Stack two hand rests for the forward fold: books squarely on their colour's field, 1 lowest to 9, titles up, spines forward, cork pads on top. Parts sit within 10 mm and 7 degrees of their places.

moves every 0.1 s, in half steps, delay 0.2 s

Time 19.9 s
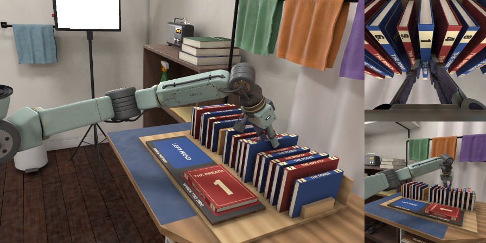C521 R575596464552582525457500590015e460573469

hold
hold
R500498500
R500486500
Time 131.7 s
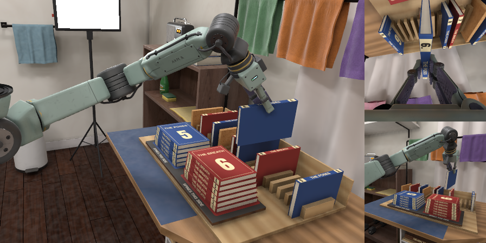C521 R559562449561575525476488596015e451559475

R448508542522530494500
R448512542522532494500
R448514542520530493500
R447516544520530493500
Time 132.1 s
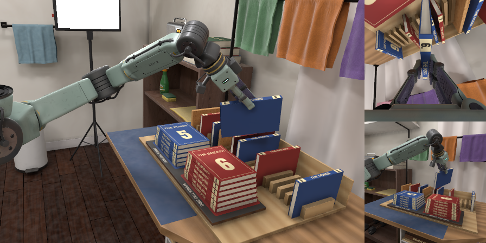C521 R548563458571567522497472596015e434566487

R445516543522530494500e412544535
R443518543522530494500e409542530
R441520542520530493500e405550523
R439522544520530493500
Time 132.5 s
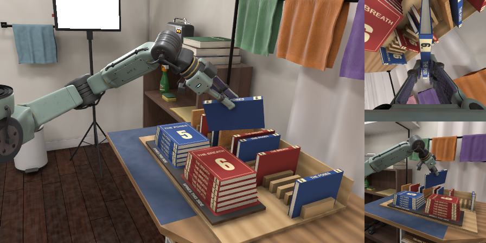C521 R536566467579560515516456588015e415575495

R439522542522530494500
R437524541522530494500
R440524540523530492500
R440524540523532492500
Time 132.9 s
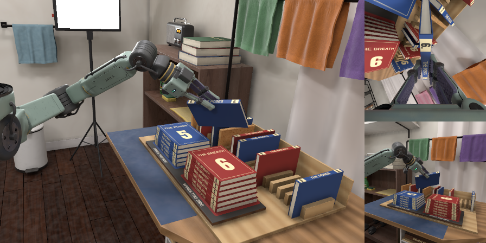C521 R523571476584553506532441574015e395588496

R440526538522532494500
R440526538522530494500e437548481
R444524533523530492500e445544479
R446524531523530492500
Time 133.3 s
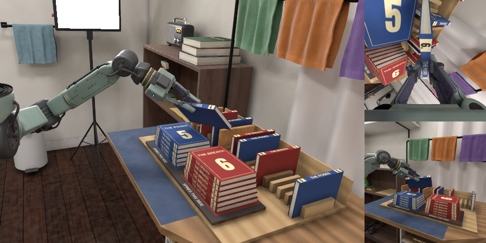C521 R509577485587548494543428555015e380601492

R456520526520528493500
R463518521518524494500
R473514518514518495500
R482510512509512496500
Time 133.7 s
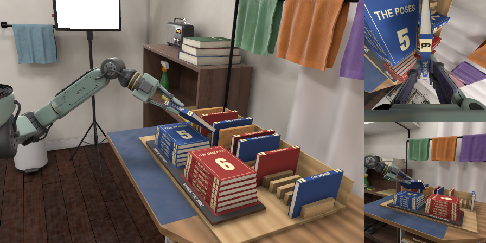C521 R498582491588545482548419533015e373609488

R491512504
R498514501502502499500
R500510500
hold
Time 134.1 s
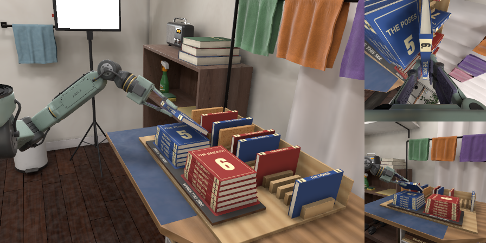C521 R495585493587545478549416524015e372612486

hold
hold
R502512501
R502524499500500500518e493510494
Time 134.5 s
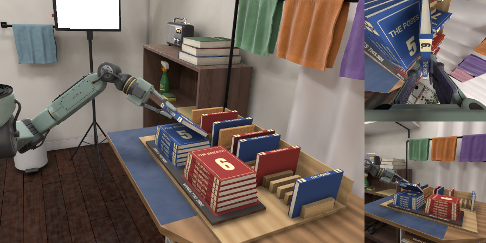C521 R495586493587545478549416524015e372613486

R502520499e495508495
R500506500
hold
hold
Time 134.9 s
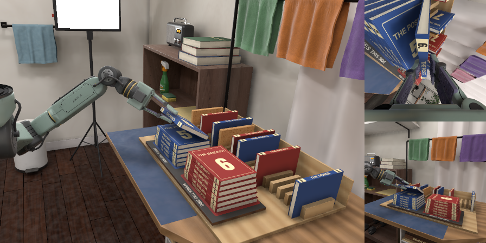C521 R495589493587545478549416524029e371614485

hold
R498502499
R492512498497500505500
R487524494495500511500
R486532492494500513500
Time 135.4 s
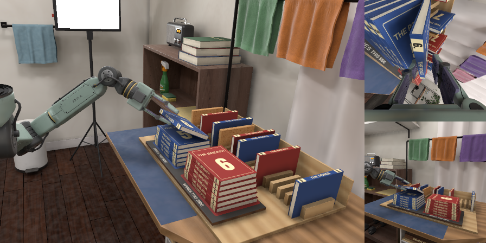C521 R495591493586546478550417524033e371615485

R482534491495500511500
R476528489496500507500
R474520487e477512486
R479514484
